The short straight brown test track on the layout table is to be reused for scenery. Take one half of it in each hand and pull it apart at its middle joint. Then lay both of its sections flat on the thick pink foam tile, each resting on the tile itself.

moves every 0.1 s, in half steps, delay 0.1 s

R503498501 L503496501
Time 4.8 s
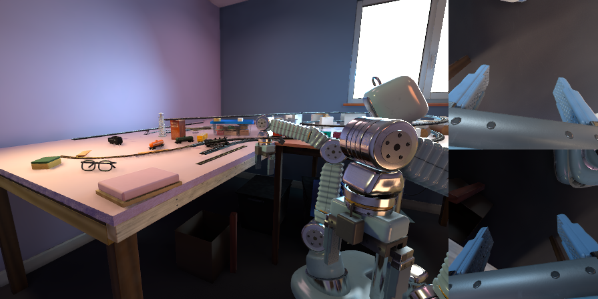C512 R544585513500600500541500409094e606551470 L552575331500600500541500409094e620555342

R503492501 L503492501
R502478499e500482500 L503478501e500482500
R502460499e500464500 L502460499e500464500
R503448501e500454500 L502448499e498454501
R503448501e498456501 L500450500e496456500
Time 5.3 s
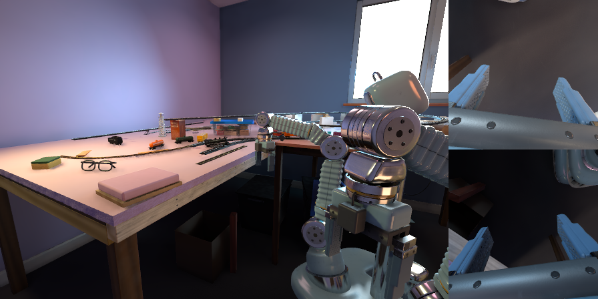C512 R544578513500600500541500409094e606545470 L552568331500600500541500409094e620549343

R500454500e500456500 L501454502e500456500
R500466500e504458498 L503466501e508458498
R503484501 L503482501
hold
L502498499
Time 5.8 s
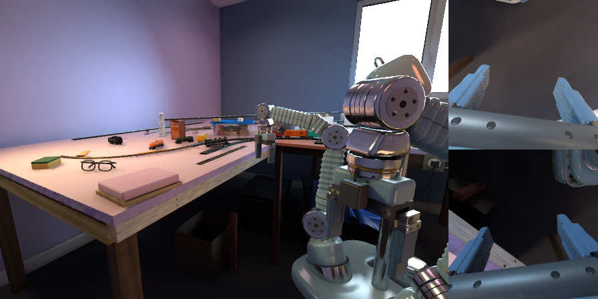C512 R544572514500600500541500409094e606537470 L552562331500600500541500409094e620541342

hold
hold
hold
hold
hold
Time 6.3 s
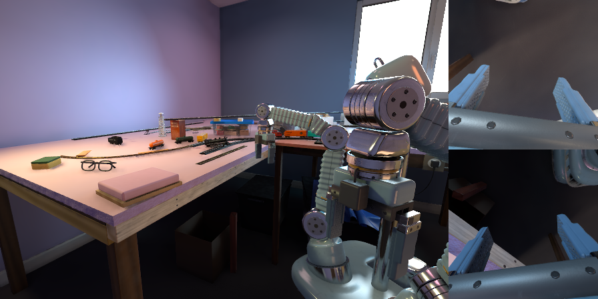C512 R544571514500600500541500409094e606538470 L552562331500600500541500409094e620541342

hold
hold
hold
hold
hold
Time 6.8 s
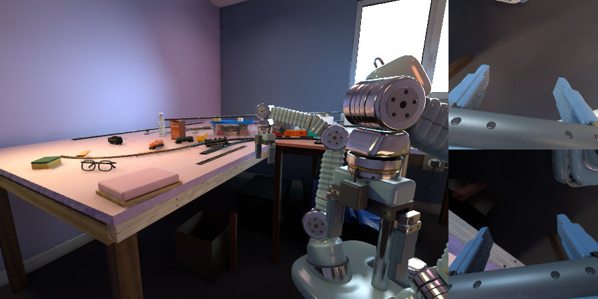C512 R544571514500600500541500409094e606538470 L552562331500600500541500409094e620541342

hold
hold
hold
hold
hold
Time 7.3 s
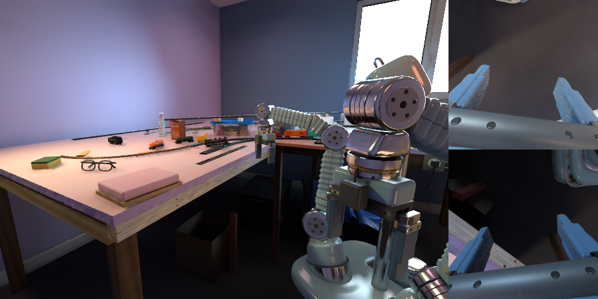C512 R544571514500600500541500409094e606538470 L552562331500600500541500409094e620541342

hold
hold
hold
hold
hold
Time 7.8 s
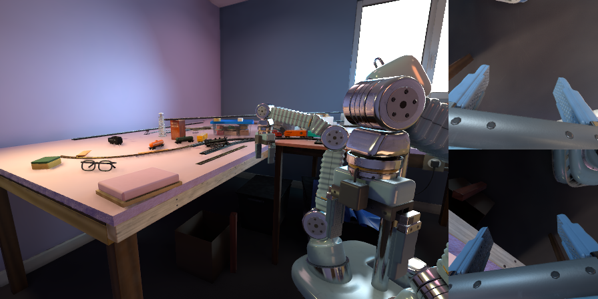C512 R544571514500600500541500409094e606538470 L552562331500600500541500409094e620541342

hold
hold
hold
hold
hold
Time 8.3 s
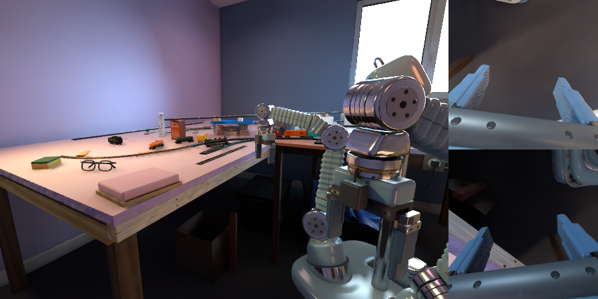C512 R544571514500600500541500409094e606538470 L552562331500600500541500409094e620541342

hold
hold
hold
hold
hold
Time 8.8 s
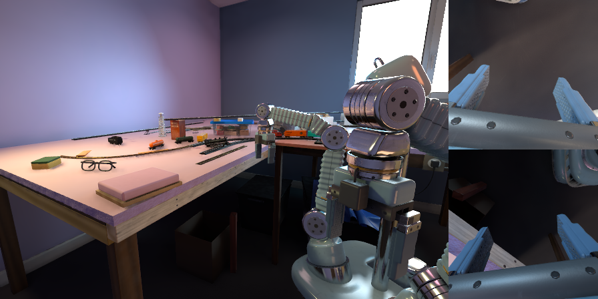C512 R544571514500600500541500409094e606538470 L552562331500600500541500409094e620541342

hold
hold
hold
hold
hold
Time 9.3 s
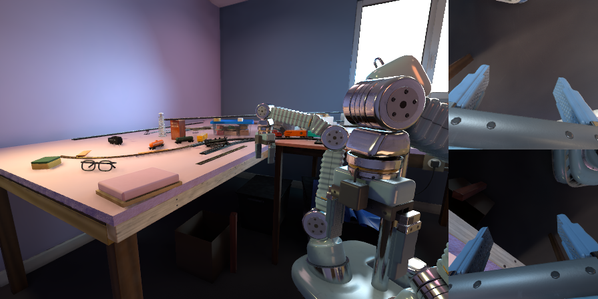C512 R544571514500600500541500409094e606538470 L552562331500600500541500409094e620541342

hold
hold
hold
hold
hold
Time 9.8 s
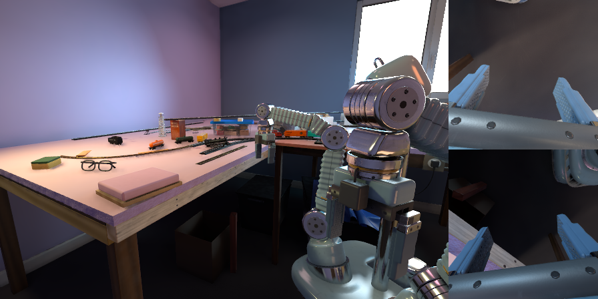C512 R544571514500600500541500409094e606538470 L552562331500600500541500409094e620541342

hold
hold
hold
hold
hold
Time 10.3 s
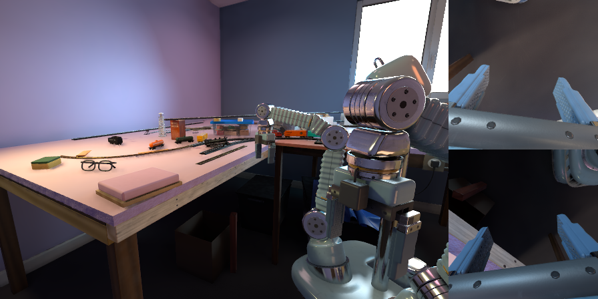C512 R544571514500600500541500409094e606538470 L552562331500600500541500409094e620541342

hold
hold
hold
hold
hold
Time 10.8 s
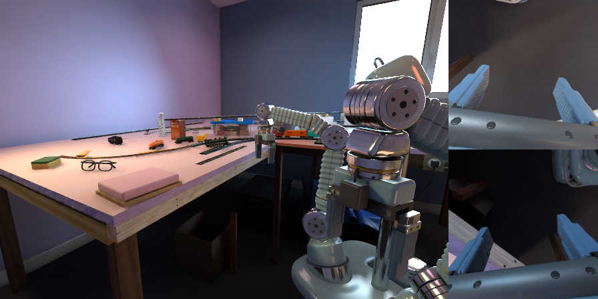C512 R544571514500600500541500409094e606538470 L552562331500600500541500409094e620541342

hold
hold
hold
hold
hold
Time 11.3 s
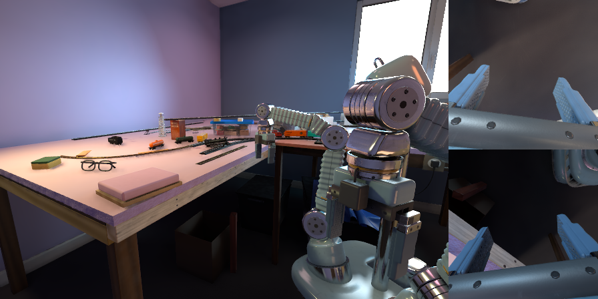C512 R544571514500600500541500409094e606538470 L552562331500600500541500409094e620541342

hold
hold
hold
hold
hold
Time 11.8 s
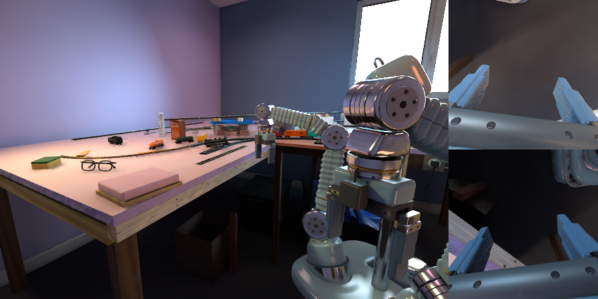C512 R544571514500600500541500409094e606538470 L552562331500600500541500409094e620541342

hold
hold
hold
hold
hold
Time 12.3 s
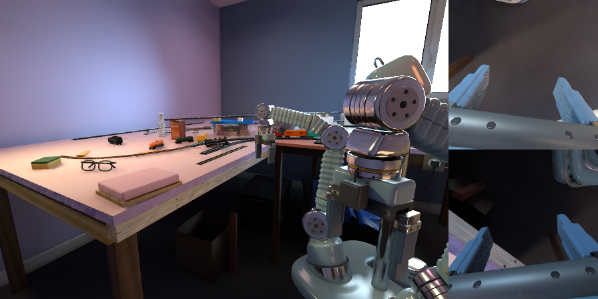C512 R544571514500600500541500409094e606538470 L552562331500600500541500409094e620541342

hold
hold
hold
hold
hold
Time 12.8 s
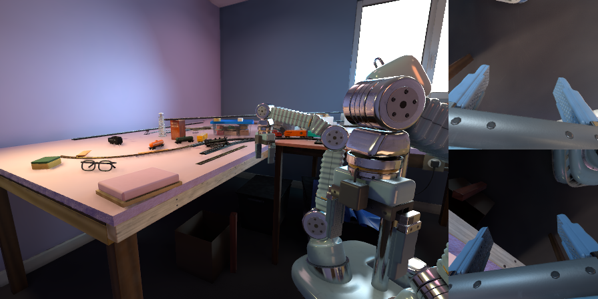C512 R544571514500600500541500409094e606538470 L552562331500600500541500409094e620541342

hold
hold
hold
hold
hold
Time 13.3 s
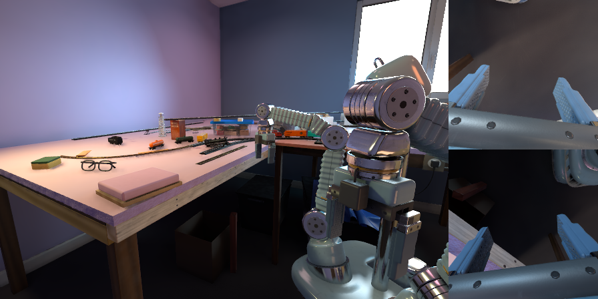C512 R544571514500600500541500409094e606538470 L552562331500600500541500409094e620541342

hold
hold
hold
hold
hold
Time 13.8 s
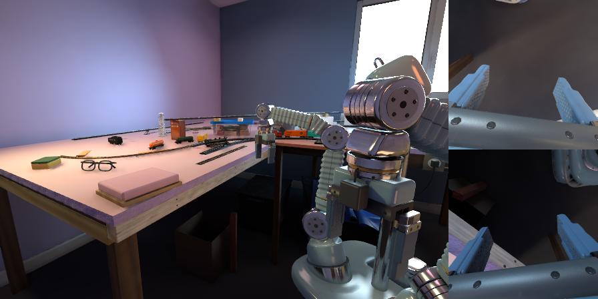C512 R544571514500600500541500409094e606538470 L552562331500600500541500409094e620541342

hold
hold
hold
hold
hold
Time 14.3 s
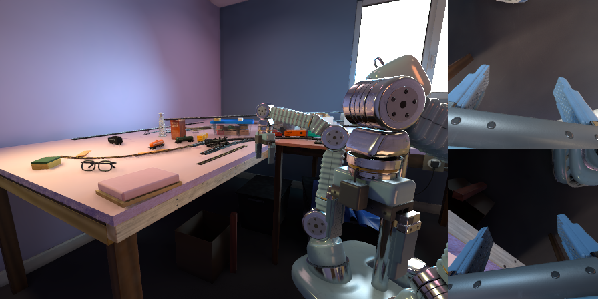C512 R544571514500600500541500409094e606538470 L552562331500600500541500409094e620541342

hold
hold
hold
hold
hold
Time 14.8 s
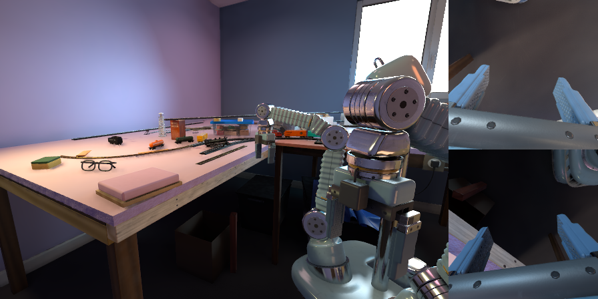C512 R544571514500600500541500409094e606538470 L552562331500600500541500409094e620541342

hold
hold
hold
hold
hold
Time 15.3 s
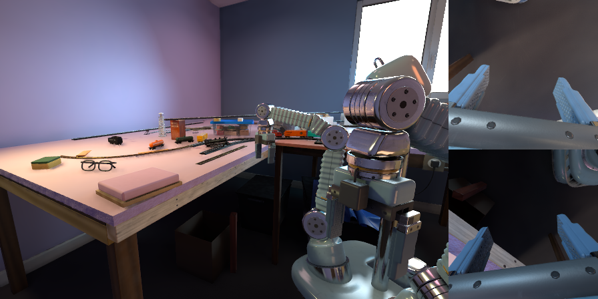C512 R544571514500600500541500409094e606538470 L552562331500600500541500409094e620541342

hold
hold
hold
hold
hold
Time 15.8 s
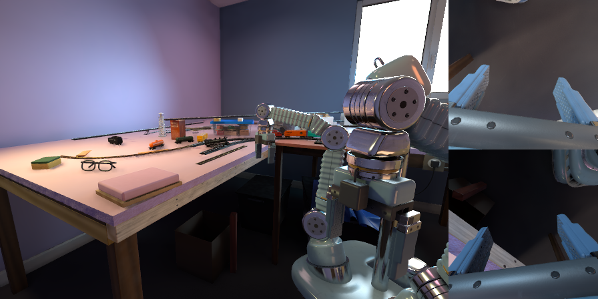C512 R544571514500600500541500409094e606538470 L552562331500600500541500409094e620541342

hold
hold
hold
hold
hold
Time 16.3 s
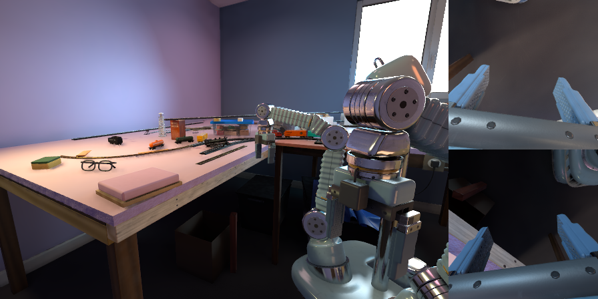C512 R544571514500600500541500409094e606538470 L552562331500600500541500409094e620541342

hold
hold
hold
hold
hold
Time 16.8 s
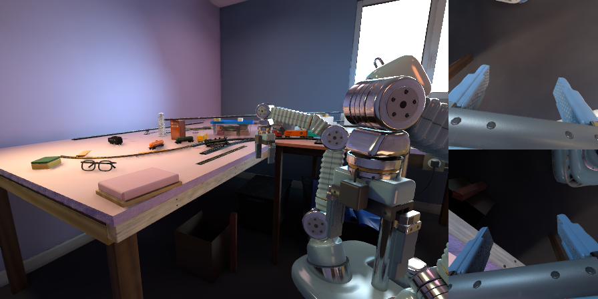C512 R544571514500600500541500409094e606538470 L552562331500600500541500409094e620541342

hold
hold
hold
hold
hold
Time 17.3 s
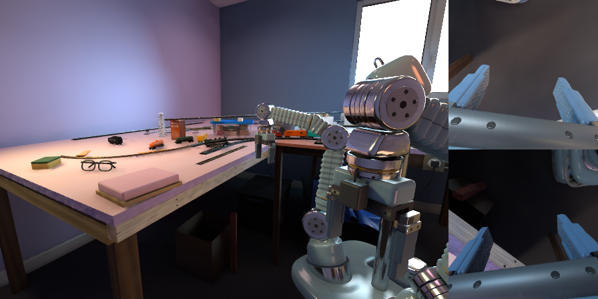C512 R544571514500600500541500409094e606538470 L552562331500600500541500409094e620541342

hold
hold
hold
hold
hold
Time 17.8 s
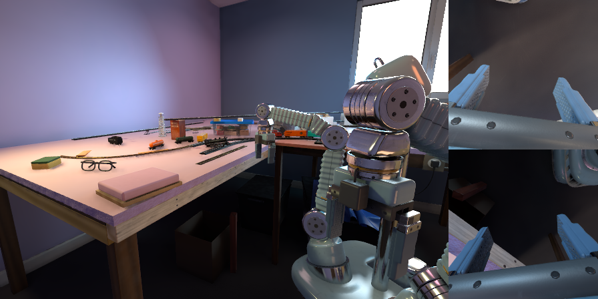C512 R544571514500600500541500409094e606538470 L552562331500600500541500409094e620541342

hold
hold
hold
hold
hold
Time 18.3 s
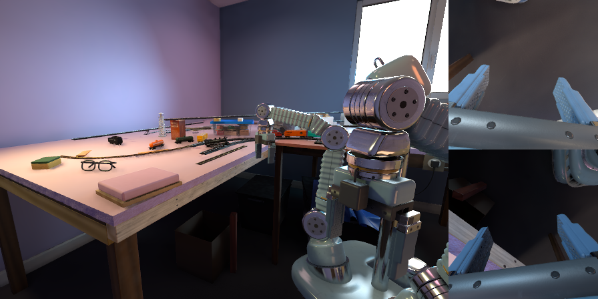C512 R544571514500600500541500409094e606538470 L552562331500600500541500409094e620541342

R494492505504498500500 L500496504503496501500
R481488511510496497500 L499496512507492501500
R459480522518492496500 L497494521513486500500
R442472532525488492476 L496494529519480498472
R430466538531486492500 L494492534523476498500
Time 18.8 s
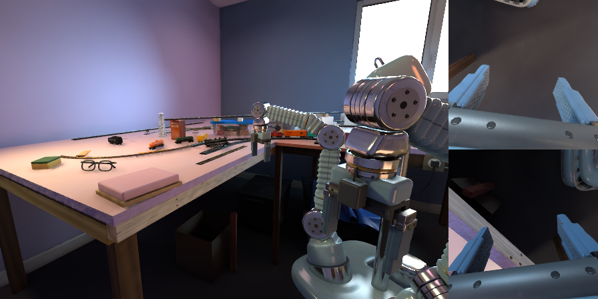C512 R536568518503599512546509412084e599537473 L551561335500600509550507414093e619542342

R425464542533484491500 L491492537526474499500
R414458543536482492500 L489490538528472498500
R419460543536482492500 L489490538528472498500
R419460543536484492500 L490490540529472500500
R422460541536484492500 L490490540529472500500
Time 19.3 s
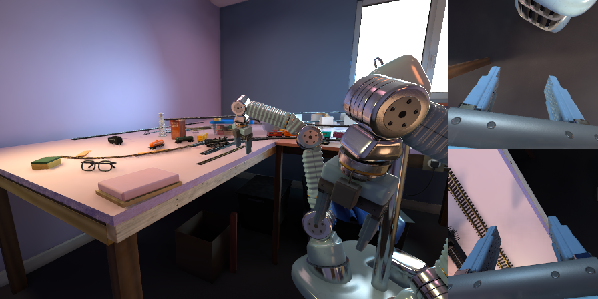C512 R516558529508591542559529425070e580540484 L548559345496595532569525433066e618542342

R430464535535484490500 L491490537528472498500
R442468528532484485500 L490490536526472499500
R463474515529486477500 L490490536526472499500
R483482501525490473500 L490488536528472498500
R498488492520492473500 L490488531526474499500
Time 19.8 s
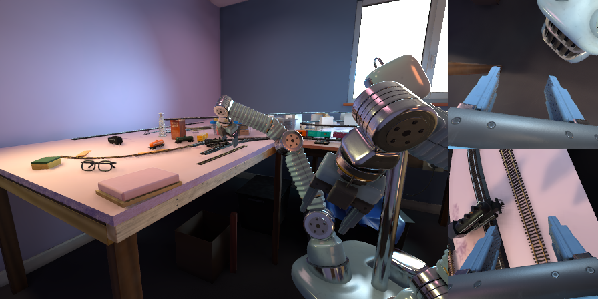C512 R503552534515575565573535442070e564546489 L544557355488585552584537460066e622542341

R506492488517494474500e490498483 L491490528522478500500
R509494487514494473500e493492472 L491490528520480499500
R508492485516494473500e494492469 L491490528521478499500
R507492488515496475500e494494474 L492492526520478499500
R506492490511498481500e496496482 L495492518515484499500
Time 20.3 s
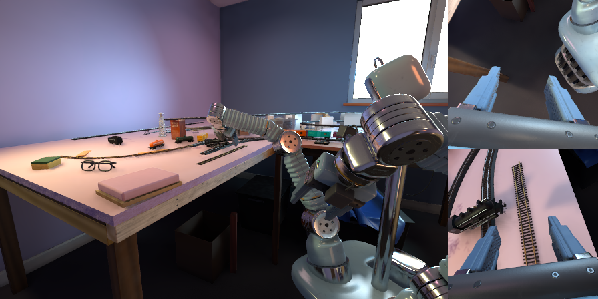C512 R504551531528560575583524450070e562545484 L541556362477574563590541485066e628541341

R506492495506498488500e499498489 L498492510509492500500
hold
L503498501
hold
R504498498
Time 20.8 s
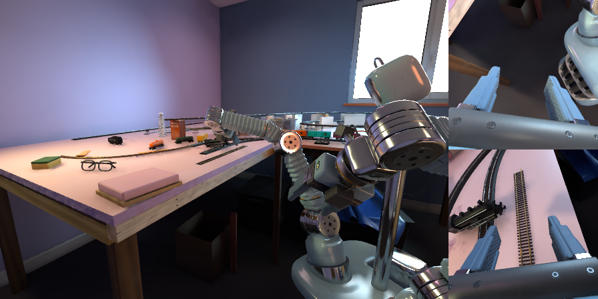C512 R504550531530557577585521451070e562545482 L541555364474571565591541490066e630541341

hold
hold
hold
hold
L502496499
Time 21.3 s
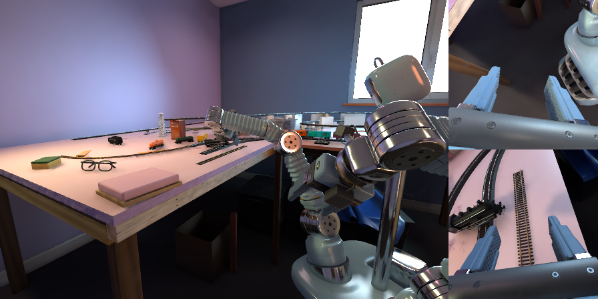C512 R505551530530557577585521451070e562545482 L541555364474571565590541490066e630541341

R503494501 L504494498
hold
L504496500
hold
hold
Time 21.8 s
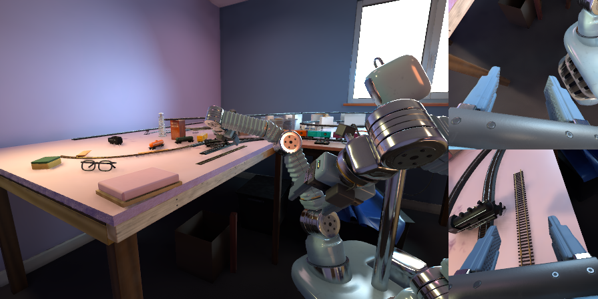C512 R505550531530557577585521451070e562545482 L541555364475571565590541490066e630541341

hold
L502498499
hold
hold
hold
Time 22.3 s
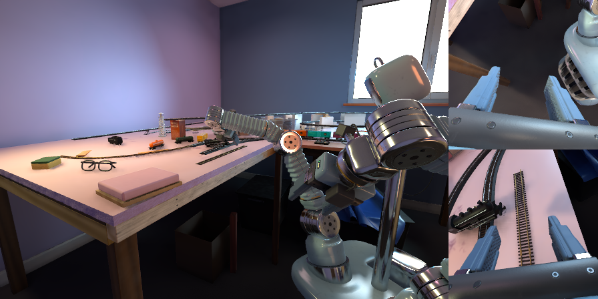C512 R505550531530557577585521451070e562545482 L541555364475571565590541490066e630541341

hold
hold
hold
R504502503499500498478
R502510508497500495500
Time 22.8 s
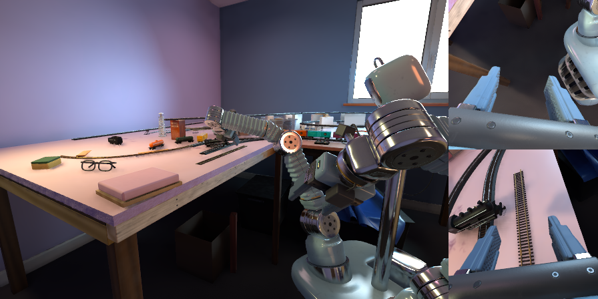C512 R505551531530557577585520451060e562545482 L541555364475571565590541490066e630541341

R501524517494502487500
R499534525490504485500
R498538528490504483500
R500536527490502483500
R501528521491502486500
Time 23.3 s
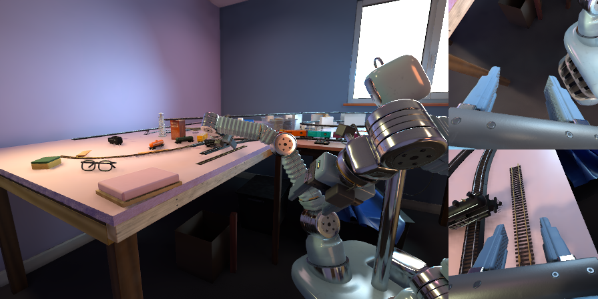C512 R504560537540557571585505448048e557547483 L541555364474571565590541490066e630541341

R502516513494500492500
R500506504498500496500
hold
R502496499
hold
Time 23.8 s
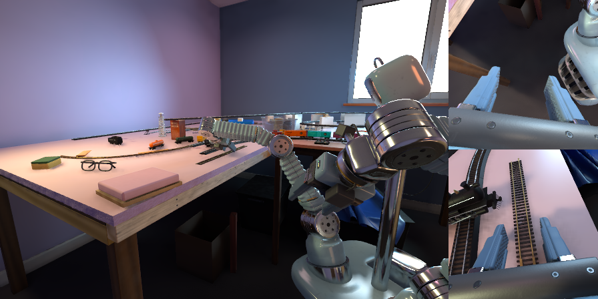C512 R504562539543557570585500448048e555548483 L541555364475571565590541490066e630541341

hold
hold
hold
hold
R502502499
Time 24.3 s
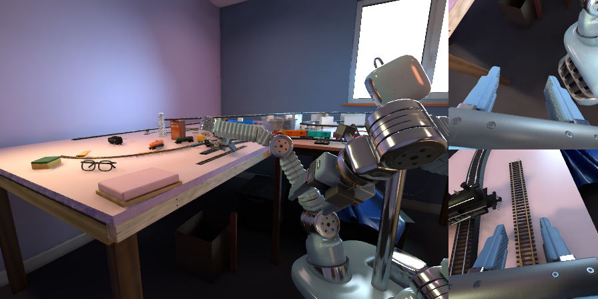C512 R504562539543557570585500448048e555548483 L541555364475571565590541490066e630541341

R502506499
R502508499
R502508499
R502496499
hold
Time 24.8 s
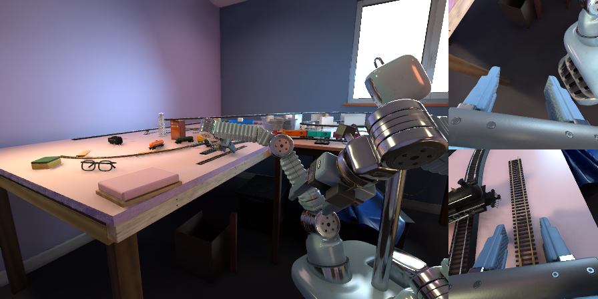C512 R504563539543557570585500448048e555548483 L541555364474571565590541490066e630541341

hold
hold
hold
hold
R503498501500500500460
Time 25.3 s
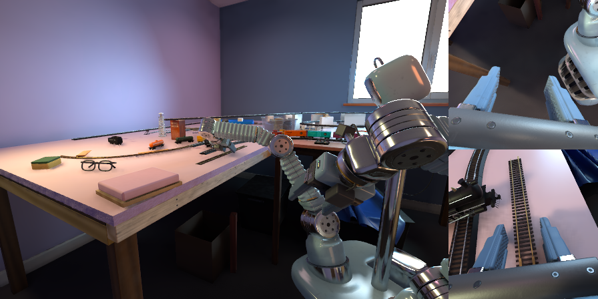C512 R504563539543557570585500448048e555548483 L541555364475571565590541490066e630541341

R503498501500500500460
R504496498500500500460
R504496498500500500471
hold
hold
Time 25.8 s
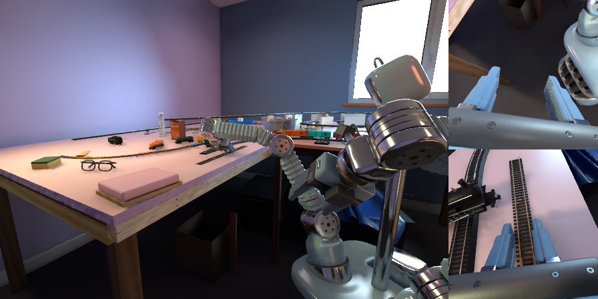C512 R504563539543557570585500448028e555548483 L541555364475571565590541490066e630541341

hold
hold
hold
hold
hold
